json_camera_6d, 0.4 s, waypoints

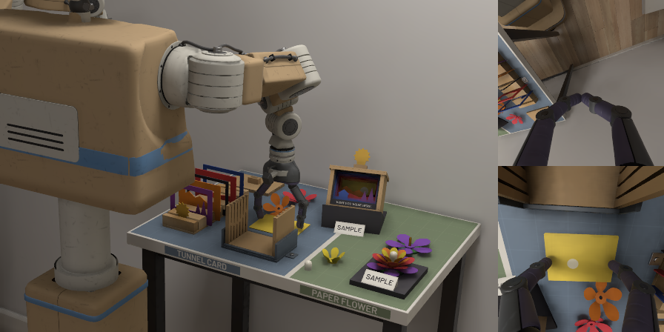R 73 123 1980, -2 94 34, -87 -19 46, 89, tips 0 -54 146, 0 51 147. L -345 -141 2153, 15 88 44, -65 -25 72, 0, tips 0 8 145, 0 -5 146. Base. Camera 807, 3 -94 -34
{"right": {"position": [0.073, 0.123, 1.980], "rotation": [-0.495, 0.282, -0.822, -0.868, -0.187, 0.459], "gripper": 0.089, "thumb": [0.000, -0.054, 0.146], "index": [0.000, 0.051, 0.147]}, "left": {"position": [-0.345, -0.141, 2.153], "rotation": [-0.744, 0.394, -0.539, -0.651, -0.250, 0.717], "gripper": 0.000, "thumb": [0.000, 0.008, 0.145], "index": [0.000, -0.005, 0.146]}, "base": [0.000, 0.000, 0.000]}

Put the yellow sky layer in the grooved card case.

{"right": {"position": [0.073, 0.123, 1.981], "rotation": [-0.496, 0.282, -0.822, -0.868, -0.187, 0.460], "gripper": 0.078, "thumb": [0.000, -0.049, 0.146], "index": [0.000, 0.045, 0.147]}, "left": {"position": [-0.345, -0.141, 2.153], "rotation": [-0.744, 0.394, -0.539, -0.651, -0.249, 0.717], "gripper": 0.001, "thumb": [0.000, 0.006, 0.144], "index": [0.000, -0.002, 0.145]}, "base": [0.000, 0.000, 0.000]}
